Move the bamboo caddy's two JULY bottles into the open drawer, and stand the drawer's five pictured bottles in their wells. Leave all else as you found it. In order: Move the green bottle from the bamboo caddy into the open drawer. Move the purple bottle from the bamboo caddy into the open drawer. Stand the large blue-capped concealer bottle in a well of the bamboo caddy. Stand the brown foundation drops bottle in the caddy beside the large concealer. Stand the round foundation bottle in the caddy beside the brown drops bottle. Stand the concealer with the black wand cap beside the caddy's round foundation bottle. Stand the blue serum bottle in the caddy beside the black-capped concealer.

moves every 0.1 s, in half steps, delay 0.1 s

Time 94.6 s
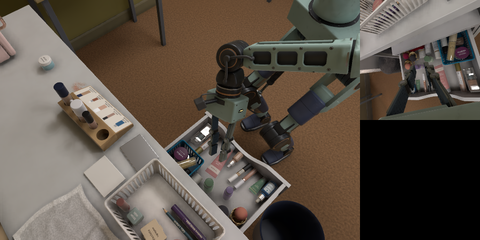C560 R525675324496586449433535566027e605581334

R577554462511484469500
R570558467511484469500
R559564472512486467500
R549572477514486468500e458556502
R541578481512486470500e452568504
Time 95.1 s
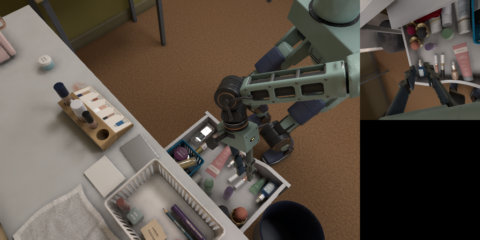C560 R545691314528588461437548561027e602588333

R533582486512486470500e445574512
R528580487511488472500e439576517
R527572484509488475500e445570522
R524558485506492483500e459560519
R517538485504496491500
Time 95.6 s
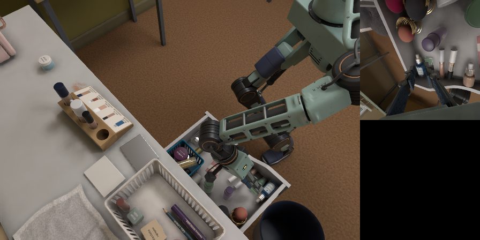C560 R554712310556580477443557560027e587607337

R510522488502498494500
R504508493
hold
hold
hold
